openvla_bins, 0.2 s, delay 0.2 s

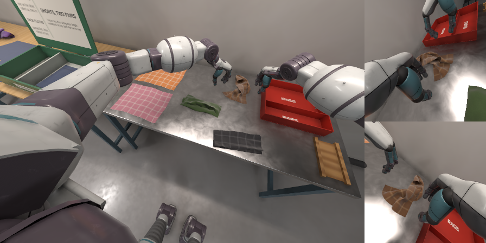R 457 -204 767, 1 51 86, 16 -85 51, 47, tips 22 24 153, 30 92 155, 6 92 155. L 244 -260 841, 2 54 84, -92 34 -20, 44, tips 22 -26 153, 30 -90 155, 6 -91 155. Base. Head 24 57. Camera 670, 0 -54 -84

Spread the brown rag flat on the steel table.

128 129 128 127 128 128 102 128 128 128 128 128 128 128 128 128 128 128 128 128 128 128 95 128 128 128 128 128 128 128 128 128 128 128 128 128 128
